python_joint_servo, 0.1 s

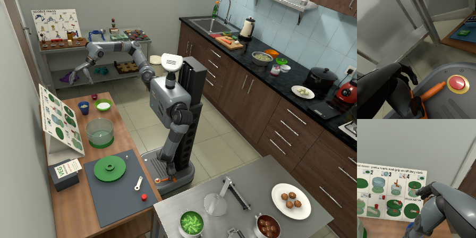R joints 63 112 -43 108 -69 57 -131, 529 -277 1055, 16 46 -87, 95 -32 1, 96, tips 17 -13 122, 29 106 123, 6 107 125, -18 107 121. L joints 21 9 -120 62 -152 81 11, 57 151 292, -1 0 -100, -13 -99 0, 15, tips 17 -24 108, 26 -68 109, 6 -44 75, -13 -41 67. Torso joints 472. Base. Camera 697 1022 1892, -45 -60 -66, -86 50 12
right.servo_j([1.096, 1.957, -0.755, 1.879, -1.204, 0.990, -2.290])
right.gripper.move(0.096)
right.move_thumb(0.017, -0.013, 0.122)
right.move_index(0.029, 0.106, 0.123)
right.move_middle(0.006, 0.107, 0.125)
right.move_ring(-0.018, 0.107, 0.121)
left.servo_j([0.371, 0.154, -2.093, 1.084, -2.651, 1.410, 0.194])
left.gripper.move(0.015)
left.move_thumb(0.017, -0.024, 0.108)
left.move_index(0.026, -0.068, 0.109)
left.move_middle(0.006, -0.044, 0.075)
left.move_ring(-0.013, -0.041, 0.067)
torso.move(0.472)
base.move(0.000, 0.000, 0.000)

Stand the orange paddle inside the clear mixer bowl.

left.servo_j([0.335, 0.117, -2.088, 0.981, -2.665, 1.369, 0.171])
left.gripper.move(0.016)
left.move_ring(-0.013, -0.040, 0.067)
